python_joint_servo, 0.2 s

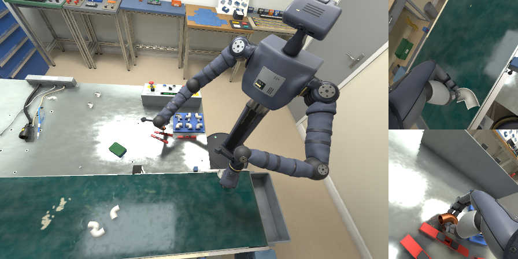R joints 37 25 -34 48 23 -106 148, 484 -408 29, 0 3 -100, -80 -60 -2, 17, tips 16 31 124, 23 63 125, 6 62 125, -10 41 60, -21 40 54. L joints 60 33 -75 97 41 -87 81, 548 138 195, -22 -6 -97, -92 -33 23, 0, tips 15 -37 125, 17 -50 125, 7 -44 71, -10 -40 63, -22 -39 57. Torso joints 825. Base. Camera 899 121 1011, -48 -30 -83, -67 73 13
right.servo_j([0.637, 0.439, -0.597, 0.831, 0.394, -1.848, 2.585])
right.gripper.move(0.017)
right.move_thumb(0.016, 0.031, 0.124)
right.move_index(0.023, 0.063, 0.125)
right.move_middle(0.006, 0.062, 0.125)
right.move_ring(-0.010, 0.041, 0.060)
right.move_little(-0.021, 0.040, 0.054)
left.servo_j([1.039, 0.581, -1.315, 1.692, 0.714, -1.511, 1.407])
left.gripper.move(0.000)
left.move_thumb(0.015, -0.037, 0.125)
left.move_index(0.017, -0.050, 0.125)
left.move_middle(0.007, -0.044, 0.071)
left.move_ring(-0.010, -0.040, 0.063)
left.move_little(-0.022, -0.039, 0.057)
torso.move(0.825)
base.move(0.000, 0.000, 0.000)

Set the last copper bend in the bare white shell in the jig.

right.servo_j([0.632, 0.514, -0.570, 0.922, 0.471, -1.822, 2.364])
right.gripper.move(0.002)
right.move_thumb(0.016, 0.036, 0.123)
right.move_index(0.024, 0.061, 0.125)
right.move_middle(0.006, 0.060, 0.124)
left.servo_j([1.039, 0.580, -1.316, 1.691, 0.714, -1.512, 1.407])
left.move_thumb(0.015, -0.041, 0.124)
left.move_index(0.017, -0.049, 0.125)
left.move_little(-0.021, -0.039, 0.058)
